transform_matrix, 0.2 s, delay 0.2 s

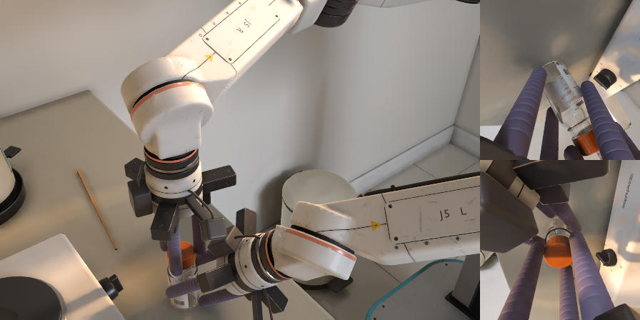R 815 -141 104, 0 0 -100, 70 71 0, 38. L 809 -132 41, 37 -64 -68, 92 14 37, 51. Camera 1068 317 665, -48 -63 -61, -79 61 1
right matrix: -0.715 0.700 -0.004 0.815 0.700 0.715 -0.002 -0.141 0.001 -0.004 -1.000 0.104; gripper: 0.038
left matrix: 0.142 0.920 0.366 0.809 0.755 0.138 -0.641 -0.132 -0.640 0.367 -0.675 0.041; gripper: 0.051

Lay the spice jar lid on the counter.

right matrix: -0.714 0.700 -0.002 0.816 0.700 0.714 -0.002 -0.142 -0.001 -0.003 -1.000 0.111; gripper: 0.025
left matrix: 0.142 0.920 0.365 0.809 0.757 0.137 -0.639 -0.132 -0.638 0.366 -0.677 0.041; gripper: 0.038
